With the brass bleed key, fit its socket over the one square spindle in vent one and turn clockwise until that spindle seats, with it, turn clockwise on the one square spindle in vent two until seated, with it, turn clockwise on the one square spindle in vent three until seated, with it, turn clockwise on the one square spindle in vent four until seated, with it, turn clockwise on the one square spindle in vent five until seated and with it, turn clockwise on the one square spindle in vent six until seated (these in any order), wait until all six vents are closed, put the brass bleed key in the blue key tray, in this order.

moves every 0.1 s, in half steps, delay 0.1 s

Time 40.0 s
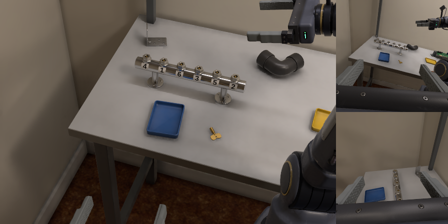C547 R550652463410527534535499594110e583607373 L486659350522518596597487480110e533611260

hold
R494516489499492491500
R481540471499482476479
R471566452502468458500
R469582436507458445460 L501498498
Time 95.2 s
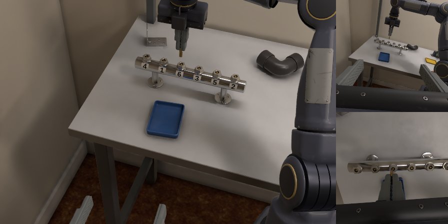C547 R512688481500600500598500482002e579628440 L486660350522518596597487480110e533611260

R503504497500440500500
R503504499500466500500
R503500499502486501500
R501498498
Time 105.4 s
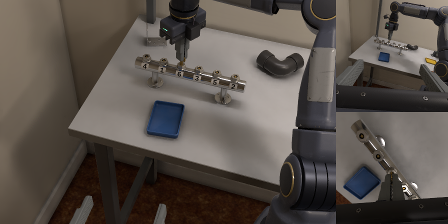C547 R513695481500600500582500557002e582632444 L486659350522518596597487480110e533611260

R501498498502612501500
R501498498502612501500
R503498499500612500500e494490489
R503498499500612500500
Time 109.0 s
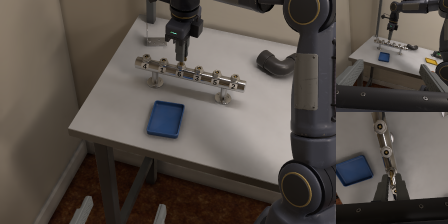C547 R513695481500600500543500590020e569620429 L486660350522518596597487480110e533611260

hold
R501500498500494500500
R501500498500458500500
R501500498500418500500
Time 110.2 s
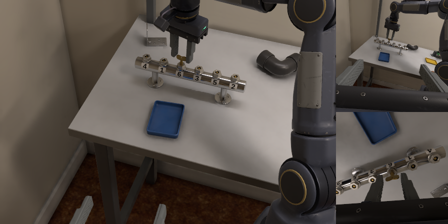C547 R513695481500600500412500547034e572621432 L486660350522518596597487480110e533611260

R501500498500392500500
R501498498500390500500
R501498498500392500500
R501498498500394500500e510508513
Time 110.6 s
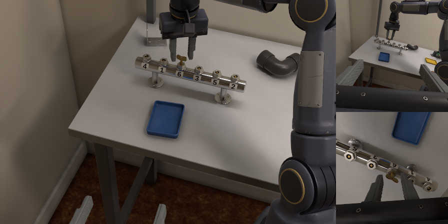C547 R512695481500600500404500472034e573622433 L486660350522518596597487480110e533611260

R503498499500398500500
R503498499500412500466
R501498498500448500500
R501498498500478500500
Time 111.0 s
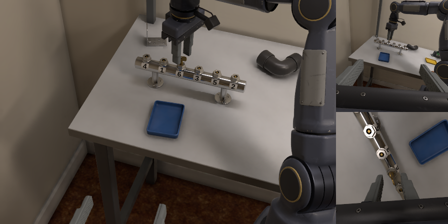C547 R513696481500600500441500419034e575624435 L486660350522518596597487480110e533611260

hold
hold
hold
hold
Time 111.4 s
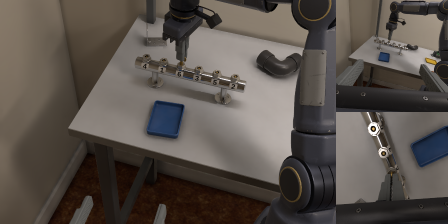C547 R513695481500600500444500417002e575624435 L486660350522518596597487480110e533611260

hold
R501498498502528501500
R501498498502556501500
R501498498500570500500
R501498498500568500500
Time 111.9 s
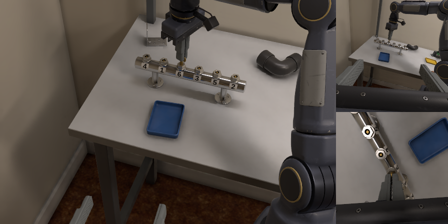C547 R513696481500600500430500429002e574623434 L486659350522518596597487480110e533611260

R501498498500562500500
R501498498500554500500
R501498498500542500500
R501498498502530501500
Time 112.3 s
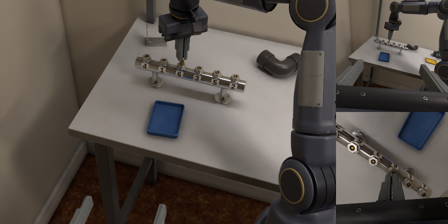C547 R512696481500600500406500466002e573622433 L486660350522518596597487480110e533611260

R503498499502524501500
R503498499500522500500
R501498498500522500500
R501498498500500500500
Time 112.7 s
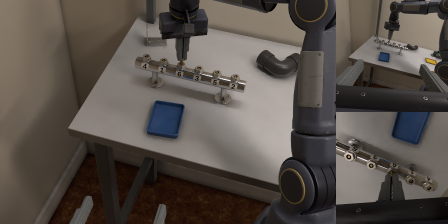C547 R513696481500600500401500484002e573622433 L486660350522518596597487480110e533611260

hold
hold
hold
hold
R503498499500492500500
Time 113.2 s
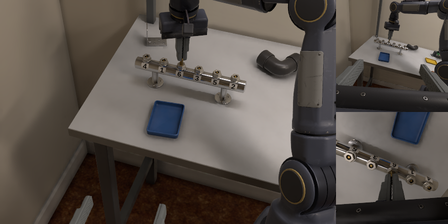C547 R512696481500600500401500483002e573622433 L486659350522518596597487480110e533611260

R503494499499486502500
R503482499499488502500
R503472499500490500500
R503474497500468500500
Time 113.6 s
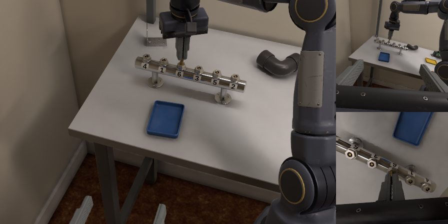C547 R513694481500600500403499477002e573622433 L486660350522518596597487480110e533611260

R506482496500440500500
R513484494500412500500
R520482493501398498500
R525484491500392500500
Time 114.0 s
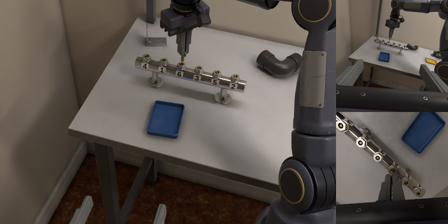C547 R514690481500600500419500442002e574621432 L486660350522518596597487480110e533611260

R530486490500390500500
R532488491500390500500e527492487
R530490488502390501500
R530498490500388500500
